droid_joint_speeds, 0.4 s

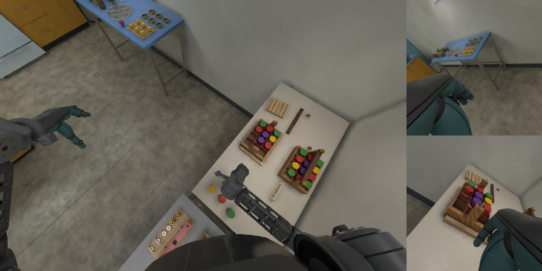R joints -29 21 -35 121 -38 -92 99, 246 -206 983, 0 -1 -100, 53 -85 1, 38, tips 15 10 125, 15 83 126, 7 43 74, -10 40 66. L joints 8 62 8 130 56 -89 31, 461 363 1350, 0 0 -100, -100 0 0, 96, tips 15 12 123, 21 -106 124, 4 -106 125, -13 -107 122. Torso joints 645. Base. Camera 213 -10 1782, 33 -6 -94, -18 -98 0

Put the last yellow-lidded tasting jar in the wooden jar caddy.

[0.01, -0.16, -0.54, -0.20, -0.40, 0.05, 0.01, 0.60, 0.000, 0.000, 0.000, 0.000, 0.000, 0.000, 0.000, 0.000, 0.000, 0.000, 0.000, 0.000, 0.01, 0.00, 0.00, 0.00, 0.01, -0.01, 0.00, 0.00, 0.000, 0.000, 0.000, 0.000, 0.000, 0.000, 0.000, 0.000, 0.000, 0.000, 0.000, 0.000, -0.003, 0.000, 0.000, 0.000]
